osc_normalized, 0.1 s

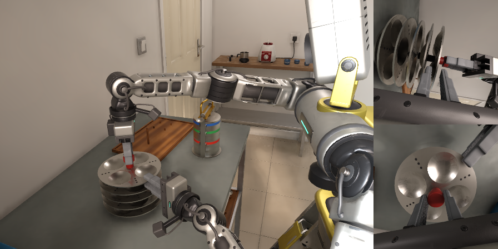R 574 15 166, 0 0 -100, -30 96 0, 31. L 502 71 128, 82 -58 0, 0 0 100, 17. Base. Camera 302 654 581, 15 -89 -43, -99 -15 -2

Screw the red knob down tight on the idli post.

[0.006, -0.001, 0.000, 0.001, -0.001, -0.315, 0.99, 0.000, 0.000, 0.000, 0.000, 0.000, 0.000, 0.69, 0.000, 0.000, 0.000]
